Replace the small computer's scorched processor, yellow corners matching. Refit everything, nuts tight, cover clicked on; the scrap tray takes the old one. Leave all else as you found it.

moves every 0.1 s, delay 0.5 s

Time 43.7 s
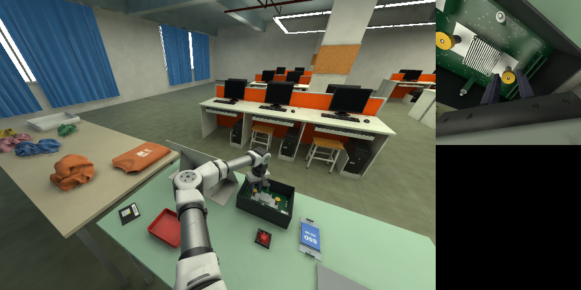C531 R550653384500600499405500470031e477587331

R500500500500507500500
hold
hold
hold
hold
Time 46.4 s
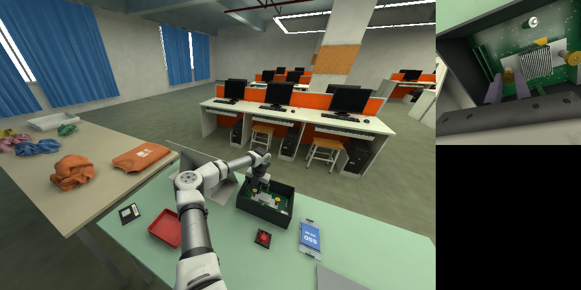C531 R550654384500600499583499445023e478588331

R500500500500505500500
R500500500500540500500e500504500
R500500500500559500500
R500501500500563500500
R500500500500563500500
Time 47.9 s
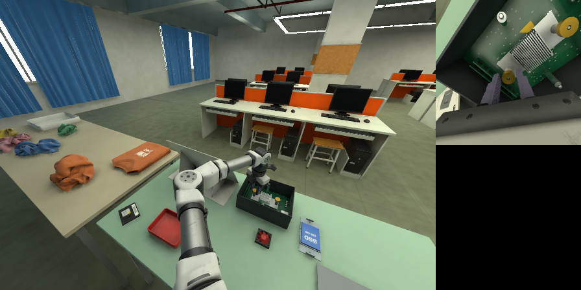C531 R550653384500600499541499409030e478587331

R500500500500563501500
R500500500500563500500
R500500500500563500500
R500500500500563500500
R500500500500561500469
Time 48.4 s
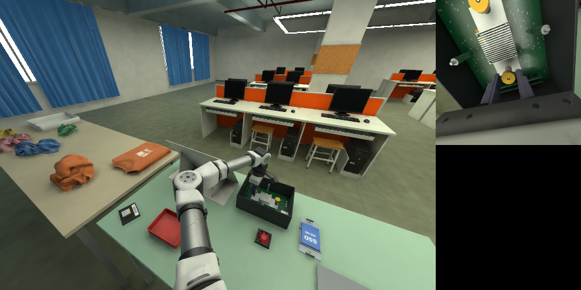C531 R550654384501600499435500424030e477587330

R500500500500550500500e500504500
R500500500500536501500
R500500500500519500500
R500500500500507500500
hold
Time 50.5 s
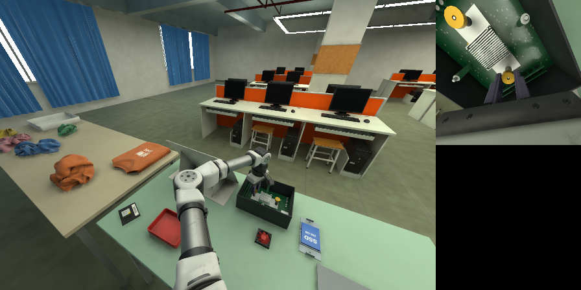C531 R550653384500600499427499431022e478587331

R500497500500437500500
R500497500501437500500
R500497500501437500500
R500497500500437500500
R500497500500437500500e499503499
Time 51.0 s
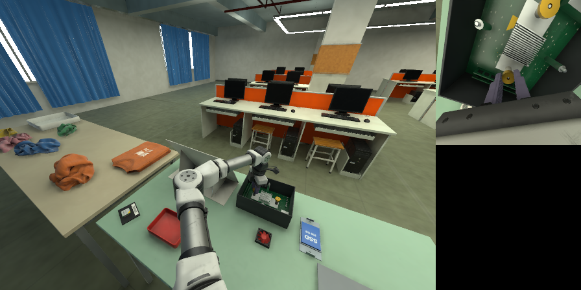C531 R550652384500600499520499402022e478586331

R500497500501437500500
R500496500501436500500
R500496500500437500500
R500496500500437500500
R500496500500437500500
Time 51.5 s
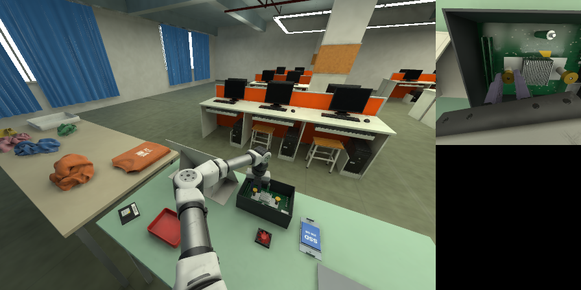C531 R550653384500600499599500486022e478586330

R500499500500437500500
R500501500500437500500
R500501500500441500500
R500500500500462500500
R500500500500485500500
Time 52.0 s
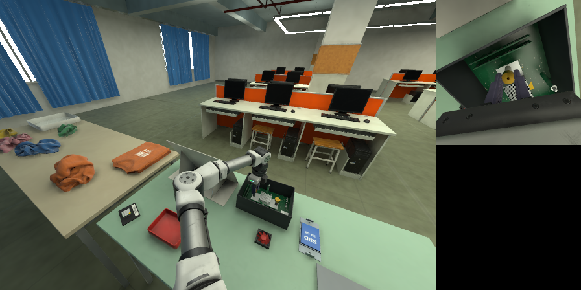C531 R550653384500600499555500583022e478588331

hold
hold
R500495500
R500489499
R500479499500501500500
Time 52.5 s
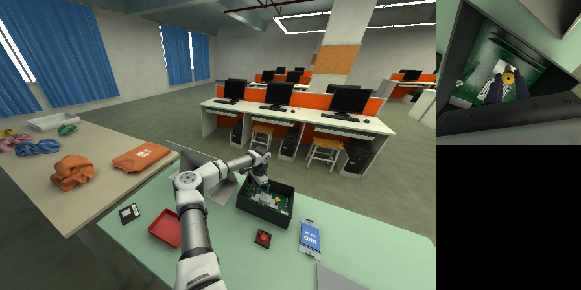C531 R550653384500600499469501595022e478588331

R500471499500503500500
R500459497500511500500
R501453494500521500500
R503453487500532500500e496480497
R504460478500541501500e495485497
R506472468500547501500
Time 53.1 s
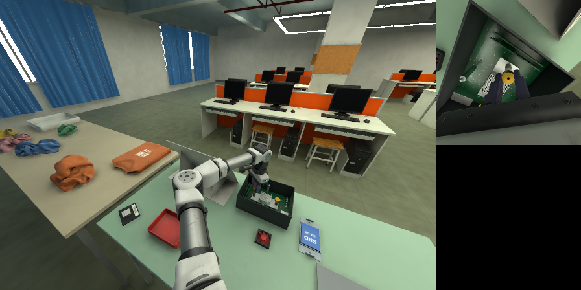C531 R550649384500600500470500595022e477586330

R508483461500550501500
R510498454499551501500
R511508450499551500500
R511518449499550500500
R510524450500550500500
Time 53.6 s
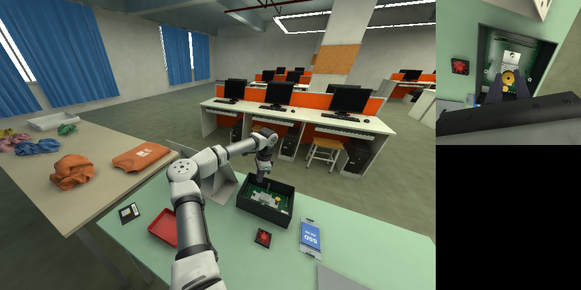C531 R551626379500600500513500599022e476575329

R510529452500551500500e497521500
R510531453499551500500e500523501
R510534455499550500500e502521502
R509536457499550500500
R508539460500550501500
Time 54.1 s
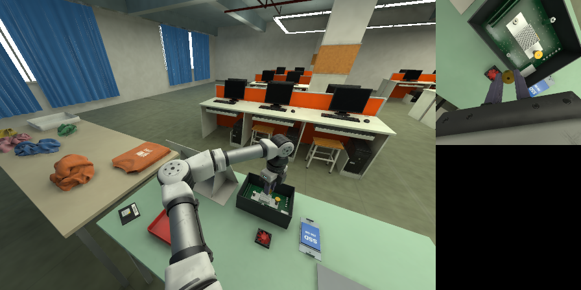C531 R556625355500600500586500552022e470576328

R508539464500549500500
R506539470499543500500
R504537478499534500500
R502535488500522500500e505519499
R501531496500512500500
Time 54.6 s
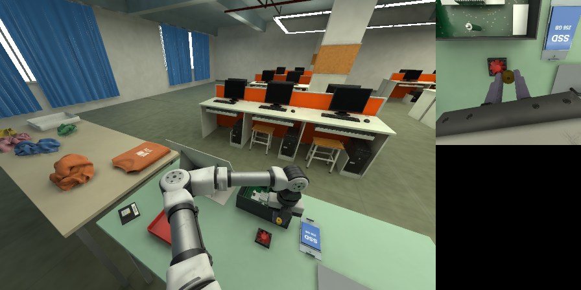C531 R561641331500600500593500464022e470585328

R500523500500505500500
R500515501
R500507500
hold
hold
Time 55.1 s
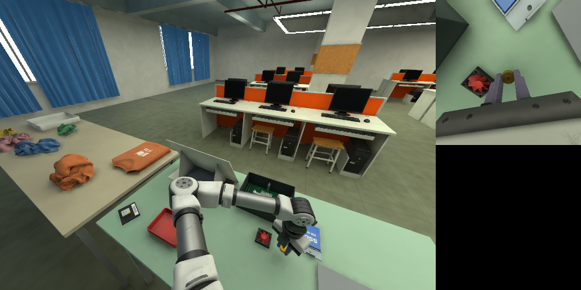C531 R563661318500600499550499413022e474594329

R499502500500500500512
R499501500
hold
hold
hold
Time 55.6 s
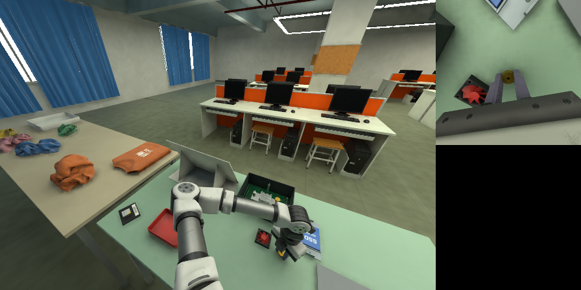C531 R564668318500600499546499411022e474598328

hold
hold
hold
R500495500
R500488500
R501478500500502500503
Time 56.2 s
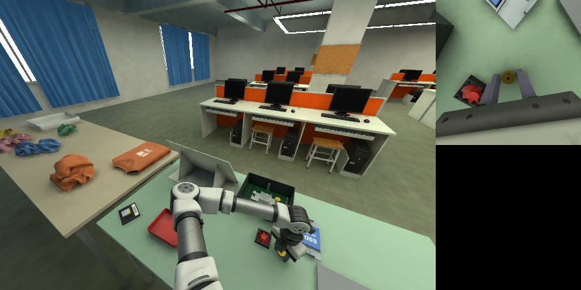C531 R563668318500600499546499411034e474598328

R501468501500507500500
R501456504500518500500
R502449509500529501500
R504447517500541501500
R506449524500549501500
R508453533500553500500e508485502
R510458539500554500500
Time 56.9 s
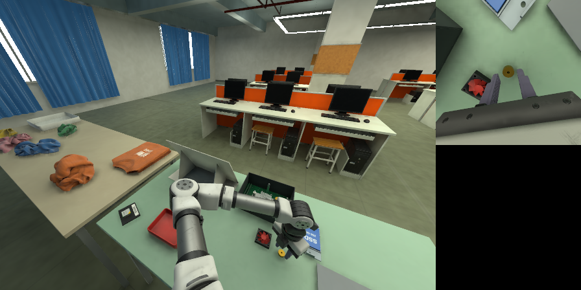C531 R563660318500600500542499409037e474593329

R511466545500554501500
R511473550501554501500
R512483554501554500500
R512493555500554500500e522504505
R512508551500554500500
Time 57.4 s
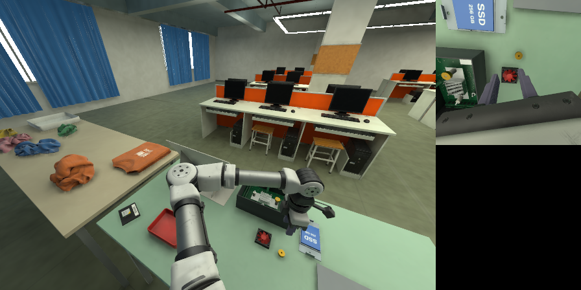C531 R565636326500600500480500402037e475579330

R511521545501554500500
R508534535501554500500
R505543526501553500500
R503545515501549500500
R502540507501543500500
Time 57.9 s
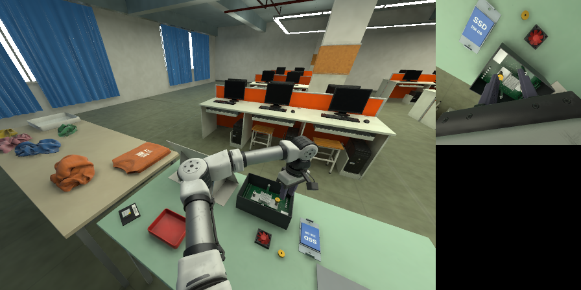C531 R572622354500600499405500469037e485577332

R500529502501531500500
R499517500501520500500
R499508499
R500503500500503500500
hold
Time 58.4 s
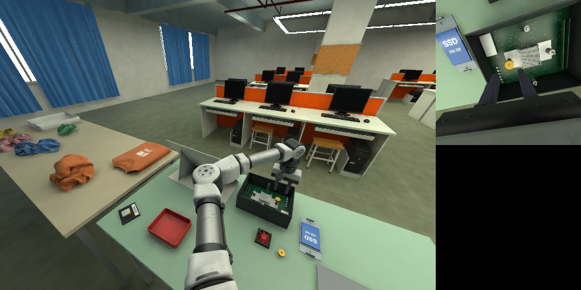C531 R575637370501600498419501558037e493584334

hold
R500503500501502500500
R500507500501505501500
R500511500500506501500
R500513500500505500500
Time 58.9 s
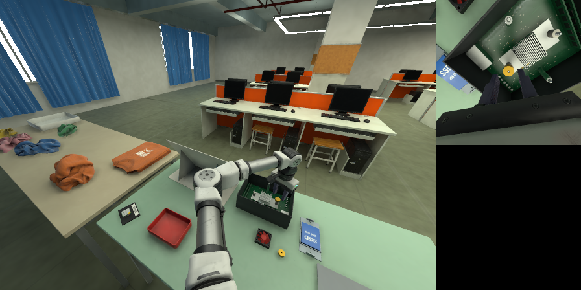C531 R575646370501600499442501581037e493588334

R500513500
R500510500500501500463
R500506500
R500503500
hold
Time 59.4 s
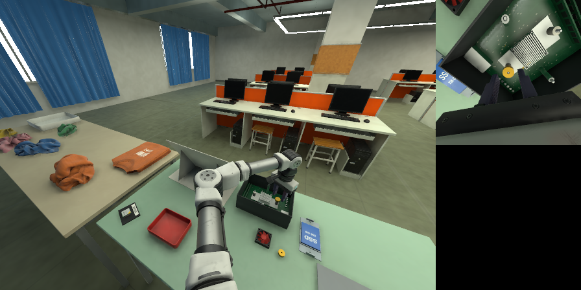C531 R575649370500600499446500584037e493589334

hold
hold
hold
hold
R500500500500475500500e501504500
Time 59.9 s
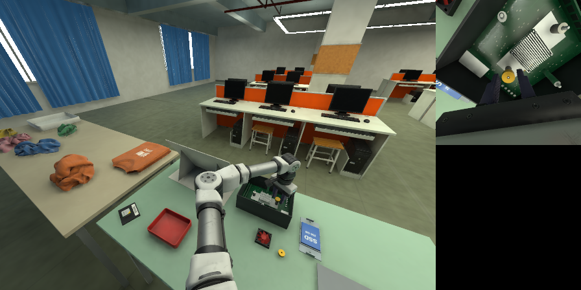C531 R575653370500600499449500586026e493591334

R500500500500450500500
R500500500500438500500
R500500500500437500500
R500500500500437499500e498506499
R500500500500437499500
R500500500500437500500
R500500500500437500500
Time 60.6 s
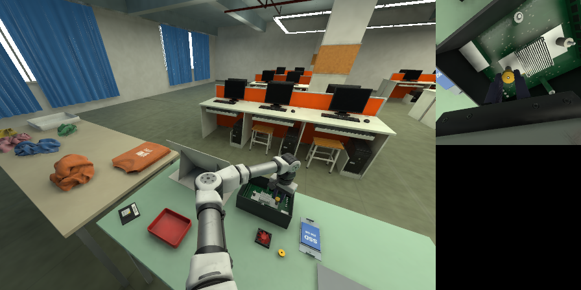C531 R575653370500600499423500564022e493592333

R500500500500437500500e501509499
R500501500500437500500
R500501500500437499500
R500501500501437499500
R500501500501437500500
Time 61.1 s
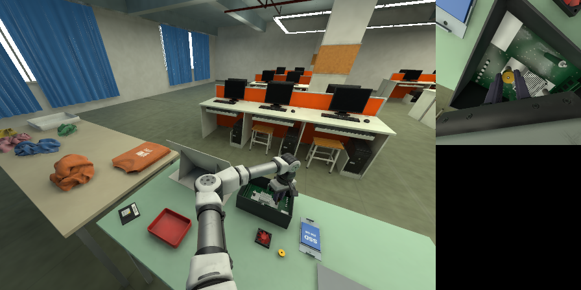C531 R575653370500600499409499459022e493594333

R500501500500437500500
R500501500500437500500e500509498
R500501500500437500500
R500501500500437500500
R500501500500436500500
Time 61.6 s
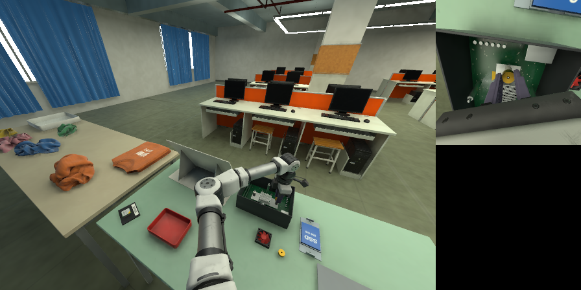C531 R575653370500600499487499401022e493597333

R500501500500436500500
R500501500501437500500e503512498
R500501500501437500500
R500501500500439500510
R500501500500450499509
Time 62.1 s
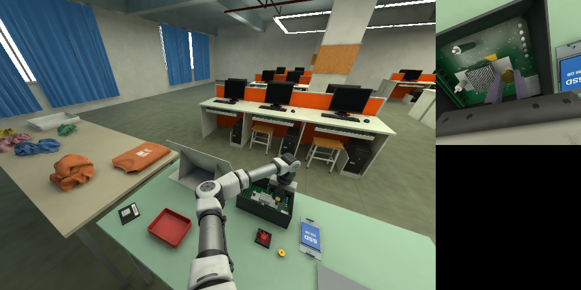C531 R575653370500600499583500445022e494601332

R500501500500468500500
R500501500500505500500
R500500500500541500500
R500500500500560500500
R500500500500563500500
